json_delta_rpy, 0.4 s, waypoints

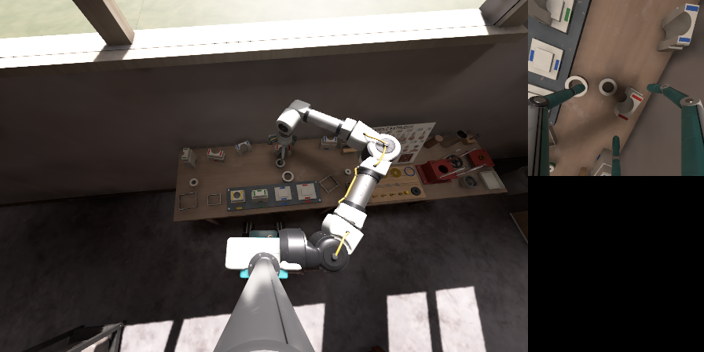R 550 -98 169, 10 0 -99, 99 -3 10, 135, tips 0 -74 200, 64 37 200, -64 37 200. Base. Camera 47 -7 1059, 36 1 -93, 1 -100 0

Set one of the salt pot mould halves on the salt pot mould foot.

{"arm": {"position": {"x": 46.2, "y": -19.4, "z": -40.8}, "rotation": {"roll": 0.1, "pitch": 0.3, "yaw": -1.3}, "thumb": {"thumb_x": 0.0, "thumb_y": -0.2, "thumb_z": 0.0}, "index": {"index_x": 0.0, "index_y": 0.1, "index_z": -0.1}, "middle": {"middle_x": -0.6, "middle_y": -0.4, "middle_z": 0.2}}, "base": {"forward": 0.1, "left": 0.0, "turn_left": 0.0}}
